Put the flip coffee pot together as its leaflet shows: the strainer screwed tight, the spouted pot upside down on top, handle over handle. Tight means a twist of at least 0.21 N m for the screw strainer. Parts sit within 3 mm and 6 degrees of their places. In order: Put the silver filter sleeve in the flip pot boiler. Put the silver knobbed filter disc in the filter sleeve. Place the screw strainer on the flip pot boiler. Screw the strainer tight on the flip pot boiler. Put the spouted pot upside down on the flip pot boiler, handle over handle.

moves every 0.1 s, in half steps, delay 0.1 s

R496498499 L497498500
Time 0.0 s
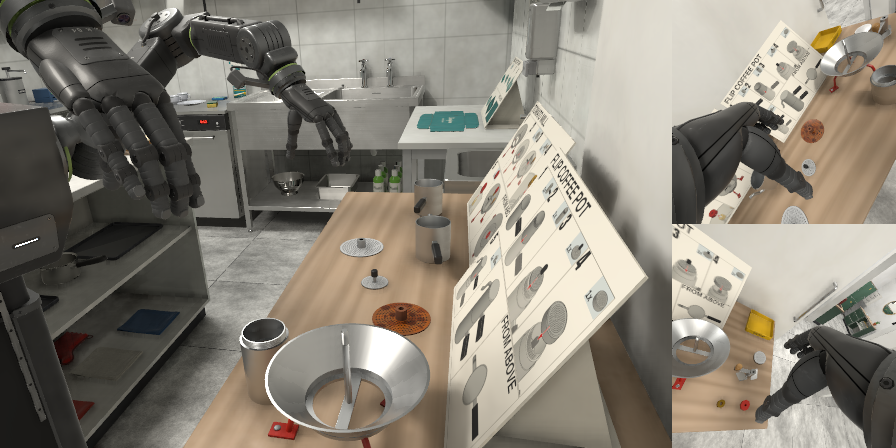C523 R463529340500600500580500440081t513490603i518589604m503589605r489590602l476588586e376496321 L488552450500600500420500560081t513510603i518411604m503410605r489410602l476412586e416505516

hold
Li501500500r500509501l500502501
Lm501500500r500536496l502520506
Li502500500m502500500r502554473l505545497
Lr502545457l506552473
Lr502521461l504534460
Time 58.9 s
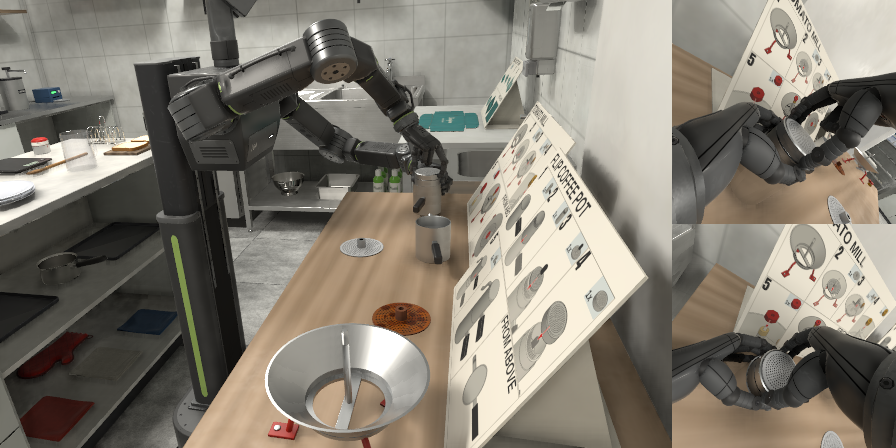C523 R553590547500600500578500438057t514505605i520574606m506575605r492536547l482535543e496515504 L553596548460509409408494540059t512495604i518424606m504421605r490420602l477422591e495594649

R497492498t500499500i500500499m499500500r500499501
R497492498500468500500t500499500i500501500m500501500e492490477
R496494499500422500500t500499500i500502500m500502500e486500431 Lt502469495i499510501
R494496498500380500500t500499500i500502500m500502500e482532381
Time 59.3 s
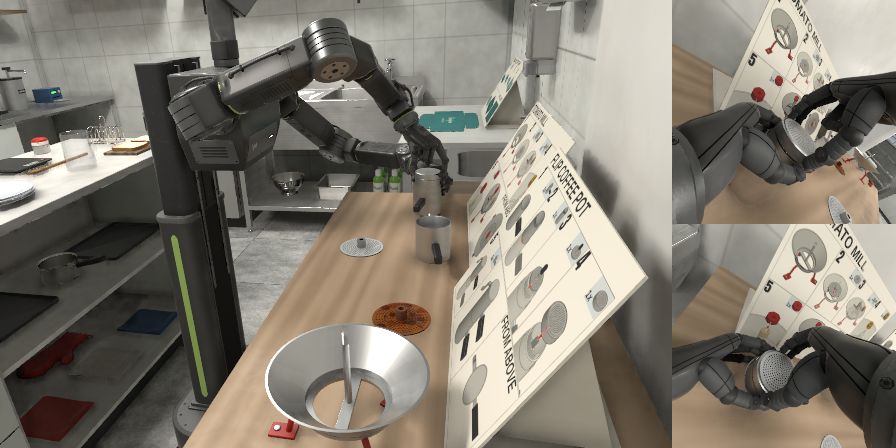C523 R553590547500600500587500450062t514503605i521577605m505577605r492535548l482535543e495514500 L554597548460509409408494540059t513494604i518424606m504421605r490420602l477422591e496594649

R495498496502360501500t500497500i500503500m500503500 Lt502471495
R496498495502356501500t499491500i500508500m500509500r500499502l500499503 Lt502469494i500512500m500511499r500506501
R497500498503358500500i499507500m500510499r500499505 Lt502466493i500514500m500512499
R497498500504362498500m500507500l500498505 Lt501464492i500515500
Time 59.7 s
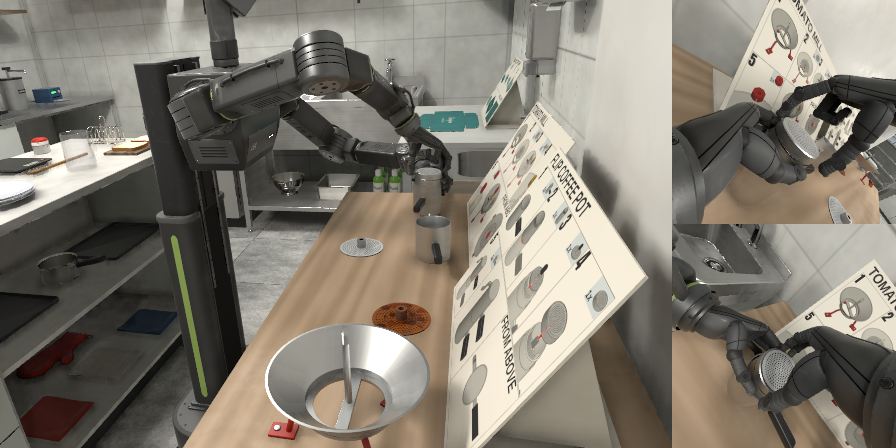C523 R553590547498600499596502527078t513495605i520585605m505585606r492534550l482534545e491520481 L554597548460509409408494539059t514494604i518424606m503421605r490420602l477422591e495594649

R500496500504368498500i499500500m500500499l500499502
R501496498504372498500i500499500m500497500r500500502 Li499514500
R501496498504368498500r500500503l501500503 Lt501465493
R498498499506374499500t499504500i500496500m500496500
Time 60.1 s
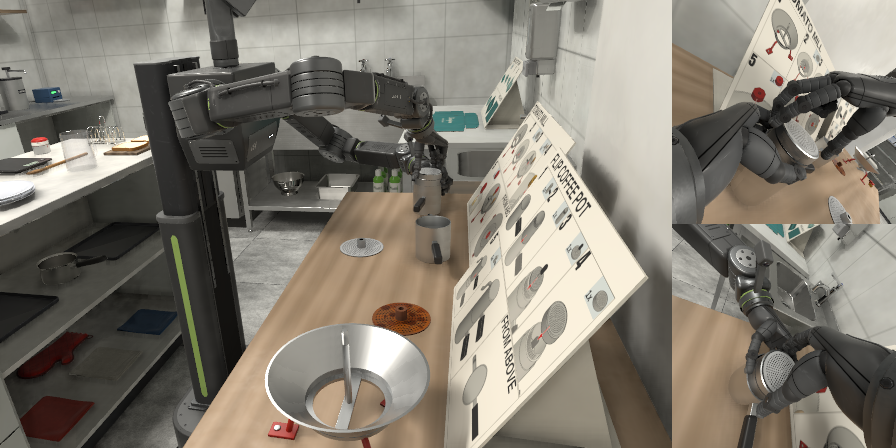C523 R553589547500600497544502590079t513494605i520585605m505585605r492534554l482533548e491532475 L554597548460509409408494539059t514494605i517424606m503421605r490420603l477422591e495594649

R497502500507410500500t499509500i500490500m500492500 Lt500467493i500513500r500505500
R497504500504452501500t500511500i500487500m500487500
R497504500t500510499i500495500m500489500 Lt500468494i500512500m501511499
R497502498500510500500t500503500m500495500e496494495
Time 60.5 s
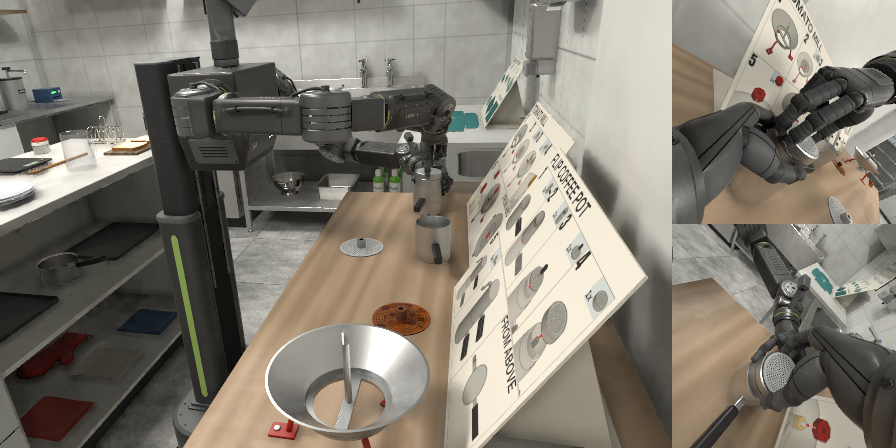C523 R553590547500600500515500599060t513503604i520575605m505576605r492534555l482533550e493541479 L554597548460509409408494539059t514494605i518424606m504421605r489420602l477422591e495594649

R497502498498556499500t500509500i500495500e488460479 Lt500469494
R497500498498598499500t501523499i499486500m500489499r500500498l500500498 Lt499470494
R497498498501622498500t503537494i499480499m500482497 Lt499470495i499511501
R496498499503626500500t503537493i498479498m499481496r500500497
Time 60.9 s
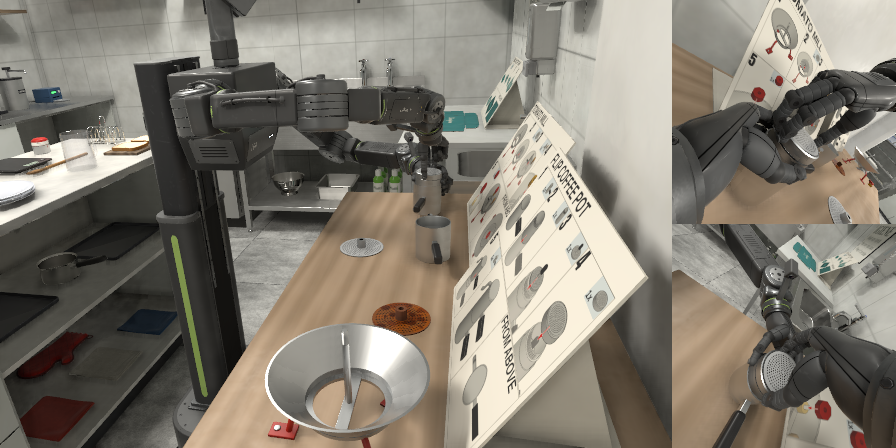C523 R553590547500600498562502578057t513506605i521574605m506576605r492534554l482533548e491532475 L553597548460509409408494540059t513494605i518423606m504421605r489420602l477422591e495594649

R496498499503628500500t503537491i498477497m499479495l501500498e499424529 Li499512500r501506501
R497498500501636498500m499479496r500500498 Lt500467493i500514500m500512499
R498498499501642496500t503536492r500500498l500500498 Lt501464492i500515500l500502501
R501496498499646494500t502534493i498478497m500480496r500500498l500500498e529478586 Lt501463491m500512499
